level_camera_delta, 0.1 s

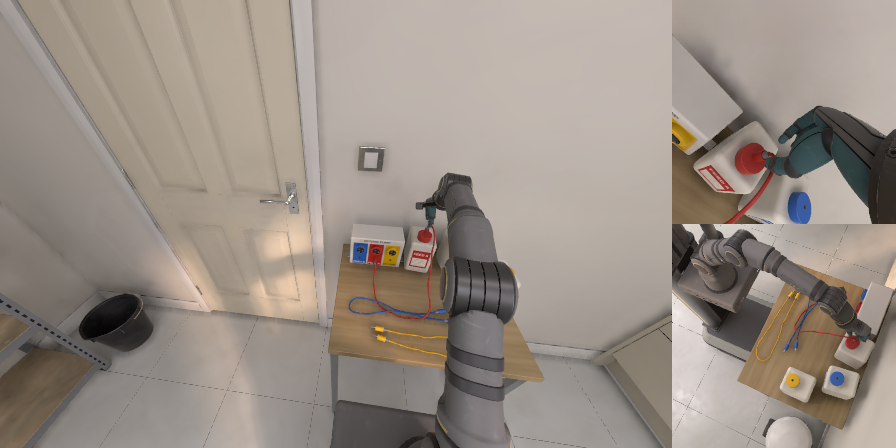R 317 467 605, 9 100 -1, 13 0 99, 14, tips 13 21 104, 13 58 105, 6 36 63. Base. Camera 699, 0 62 78, 100 0 0

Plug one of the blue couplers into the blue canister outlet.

R499489500500500500501t500500500i500499500m500500500 B500500500
